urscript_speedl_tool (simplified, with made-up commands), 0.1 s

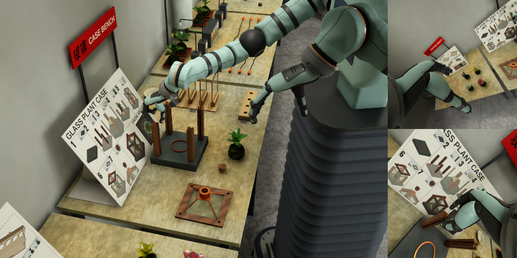R -151 817 1122, 0 100 1, -96 -1 29, 21, tips 13 16 104, 13 62 105, 5 37 64. L 154 470 654, 0 100 0, 100 0 8, 81, tips 13 10 103, 18 -89 104, 3 -89 105. Base. Camera 1007, -1 61 79, 100 2 0

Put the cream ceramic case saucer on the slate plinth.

right: speedl(in_tool([0.100, -0.006, -0.184, 0.00, 0.00, 0.00]), a=5)
right: rq_move(190)
right: set_thumb([0.000, 0.000, 0.000])
right: set_index([0.000, 0.000, 0.000])
right: set_middle([0.000, 0.000, 0.000])
left: speedl(in_tool([0.000, 0.000, 0.000, 0.00, 0.00, 0.00]), a=5)
left: rq_move(0)
left: set_thumb([0.000, 0.000, 0.000])
left: set_index([0.000, 0.000, 0.000])
left: set_middle([0.000, 0.000, 0.000])
set_base([0.000, 0.000, 0.00])
